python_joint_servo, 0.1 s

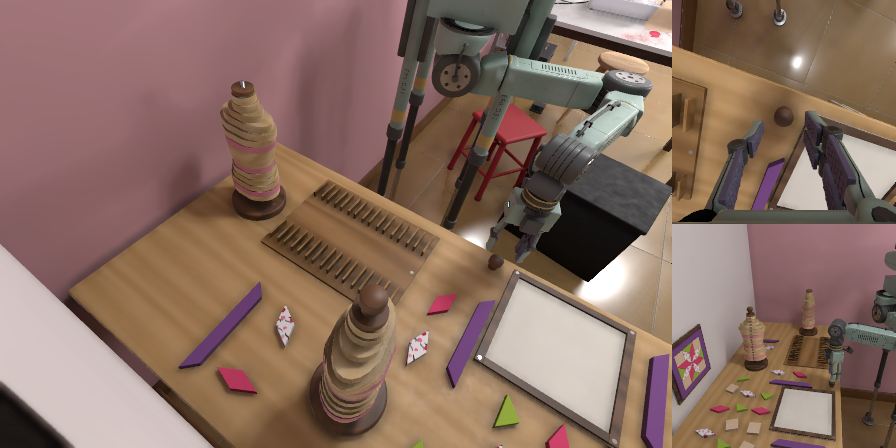R joints -101 91 85 125 -94 -94 -33, 537 247 72, 0 0 -100, -15 99 0, 52. Torso joints 613. Base. Camera 1150 76 695, -61 -23 -76, -42 91 6
arm.servo_j([-1.756, 1.589, 1.482, 2.173, -1.634, -1.634, -0.574])
arm.gripper.move(0.052)
torso.move(0.613)
base.move(0.000, 0.000, 0.000)

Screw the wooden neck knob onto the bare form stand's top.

arm.servo_j([-1.754, 1.570, 1.513, 2.172, -1.601, -1.620, -0.574])
arm.gripper.move(0.042)
